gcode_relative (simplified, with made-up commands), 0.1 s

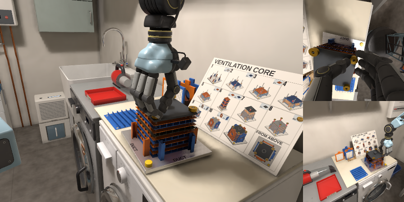R 496 -199 187, 0 0 -100, -97 25 0, 21, tips 0 -21 176, 30 14 176, 0 24 179, -30 15 177. Base. Camera 92 -519 402, 71 60 -36, 65 -76 3

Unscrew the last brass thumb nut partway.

G91 G1 X-0.4 Y-0.3 Z1.0 A0.0 B-0.1 C-7.4 S27.6
M100 (thumb) 0.0 -2.9 -0.1
M100 (index) 0.0 3.9 0.5
M100 (middle) 0.0 2.2 -0.6
M100 (ring) 0.0 3.8 0.5
